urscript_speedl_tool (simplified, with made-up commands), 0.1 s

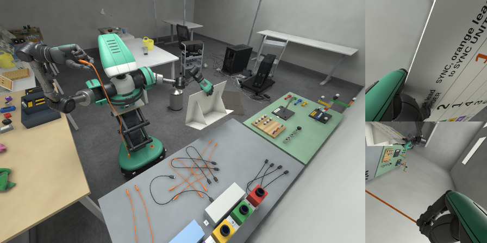R -360 255 579, 81 18 -56, 57 0 82, 0, tips 14 43 123, 24 47 125, 6 50 124, -10 43 56, -22 41 51. L 216 653 1033, 37 86 36, -59 -8 80, 0, tips 6 -36 123, 21 -48 124, 4 -49 123, -13 -48 122, -27 -47 108. Base. Camera 1748, 2 68 74, 100 -2 0

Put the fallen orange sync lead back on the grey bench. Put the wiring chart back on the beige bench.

right: speedl(in_tool([0.000, 0.000, 0.000, 0.00, 0.00, 0.00]), a=5)
right: rq_move(255)
right: set_thumb([0.000, 0.000, 0.000])
right: set_index([0.000, 0.000, 0.000])
right: set_middle([0.000, 0.000, 0.000])
right: set_ring([0.000, 0.000, 0.000])
right: set_little([0.000, 0.000, 0.000])
left: speedl(in_tool([0.000, 0.000, 0.000, 0.00, 0.00, 0.00]), a=5)
left: rq_move(255)
left: set_thumb([0.000, 0.000, 0.000])
left: set_index([0.000, 0.000, 0.000])
left: set_middle([0.000, 0.000, 0.000])
left: set_ring([0.000, 0.000, 0.000])
left: set_little([0.000, 0.000, 0.000])
set_base([0.032, -0.004, 0.00])
